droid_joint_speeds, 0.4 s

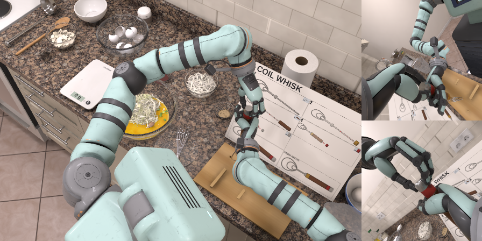R joints 63 29 -70 107 142 59 -17, 493 118 291, 28 96 3, 96 -28 -1, 0, tips 17 50 95, 19 32 59, 6 31 56. L joints 86 44 -54 77 149 -104 -18, 481 71 334, 1 2 -100, 25 97 2, 18, tips 12 -24 104, 17 -55 105, 3 -55 105. Torso joints 370. Base. Camera -136 -192 1197, 45 37 -81, 61 -79 -2

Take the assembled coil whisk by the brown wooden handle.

[0.00, 0.00, 0.00, 0.00, 0.00, 0.00, 0.00, 1.00, 0.000, 0.000, 0.000, 0.000, 0.000, 0.000, 0.000, 0.000, 0.000, 0.00, 0.00, 0.00, 0.00, 0.00, 0.00, 0.00, 0.74, -0.004, 0.052, 0.018, 0.001, -0.039, 0.013, -0.001, -0.019, 0.006, 0.000, 0.000, 0.000, 0.000]
